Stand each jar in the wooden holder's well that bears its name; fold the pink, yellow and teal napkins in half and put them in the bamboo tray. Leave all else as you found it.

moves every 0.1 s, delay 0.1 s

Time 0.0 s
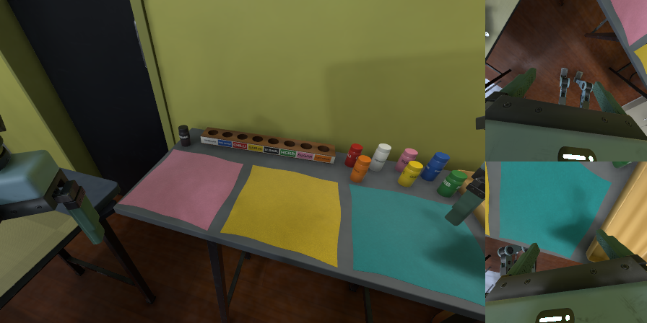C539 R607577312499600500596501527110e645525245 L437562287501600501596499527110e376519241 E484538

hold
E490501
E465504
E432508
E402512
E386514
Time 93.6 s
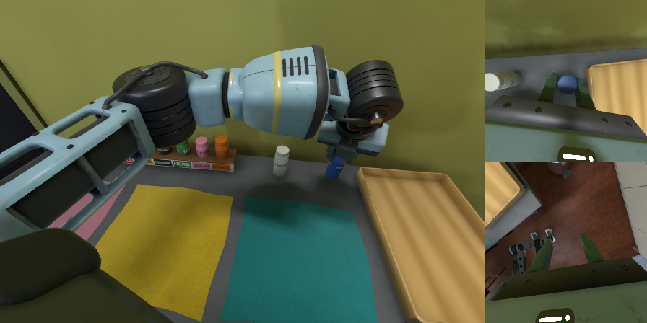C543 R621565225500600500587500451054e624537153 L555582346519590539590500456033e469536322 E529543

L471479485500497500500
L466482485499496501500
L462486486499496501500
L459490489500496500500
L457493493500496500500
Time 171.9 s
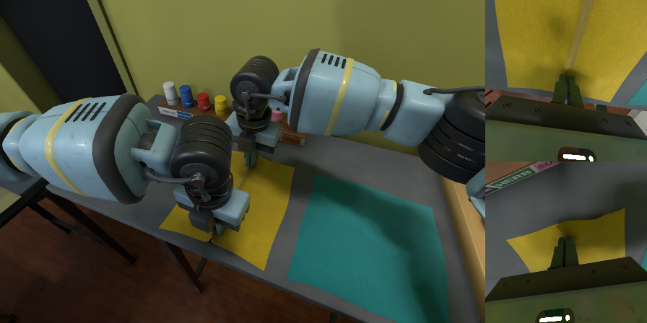C549 R505598337500600500591500460002e573542300 L487600296500600500591500459006e411542291 E497549

R501504500
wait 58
L500500501500500500500
hold
L500501500500500500495
hold
hold
hold
L500500500
hold
hold
hold
L500500501500500500510
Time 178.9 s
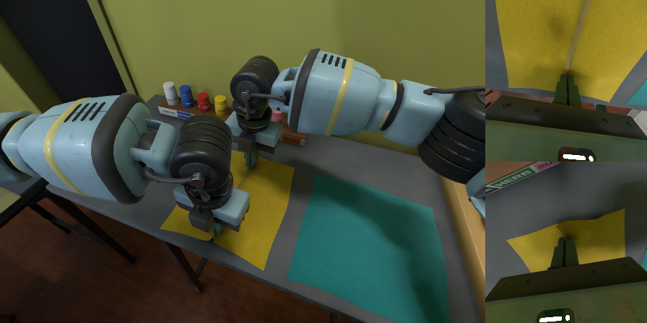C549 R505598337500600500591500460002e573542300 L487600296501600500591500459002e411542291 E497549

hold
hold
hold
L500501500500500500494
L500501500500500500494
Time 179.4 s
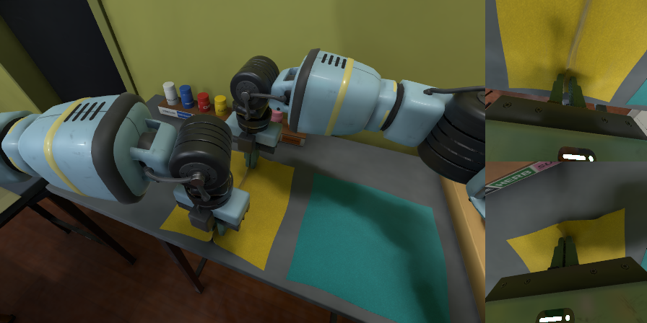C549 R505598337500600500591500460002e573542300 L487600297501600500591500459012e411542291 E497549

L500500500500500500494
hold
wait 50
R501498500 L500497501
R501492500 L499493501499499501500
R500485500 L499488500
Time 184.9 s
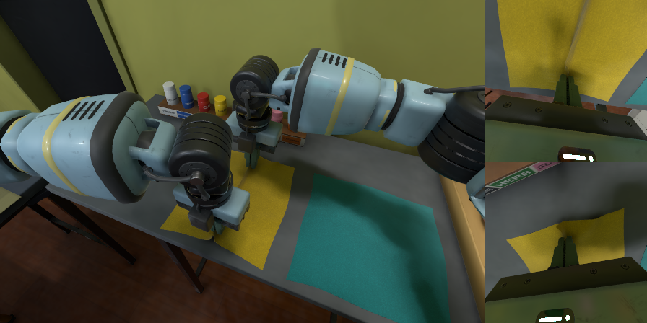C549 R505597337500600500591500459002e573542300 L487599297500600500591500459002e411541291 E497549

R499481499 L500484500
R499479499 L500482500
R500480500 L500482500
R500480500 L501481500
R500481500 L501481501499500501500
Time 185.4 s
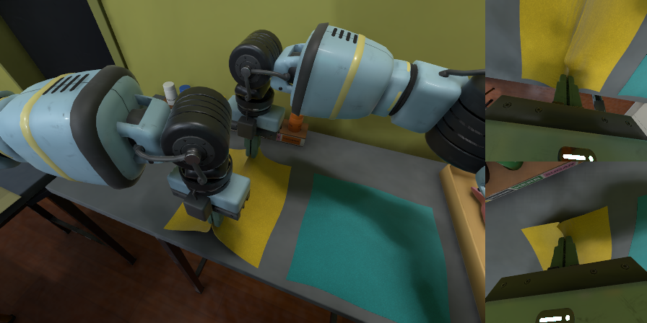C549 R505587337500600500591500460002e573537300 L487590297500600500592500460002e411537291 E497549

R500480500 L500481501
R500481500 L500481500
R500481500500499500500 L500481499
R499480500 L501481500500499500500
R499480501 L501480500
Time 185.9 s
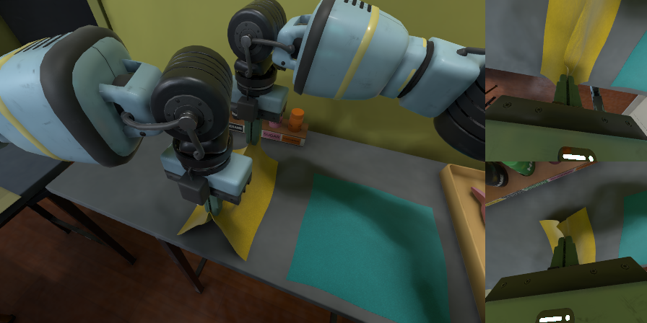C549 R505577337500600500592500460002e573532300 L487580297499600499592500460002e412531291 E497549

R499481501500499500500 L501480500500499500500
R499481500 L501480500
R499481500500499500500 L501481500500499500500e502486499
R499481501500498500500 L501482500500498500500
R499482501 L501483499500498500500
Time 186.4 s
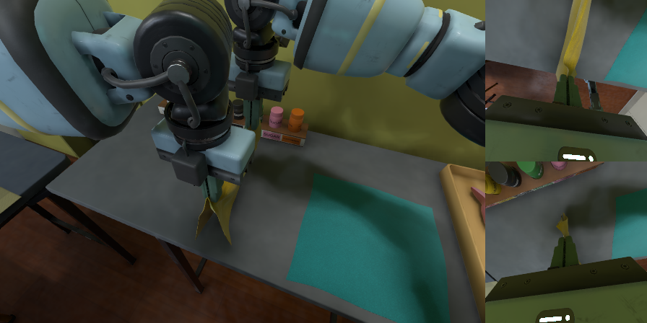C549 R505566337500600500592500462002e571526300 L488569297499600499593500462002e413525291 E497549

R499485501500498500500 L501486499500498500500
R499489501 L501489500
R499495500 L501494500
hold
hold
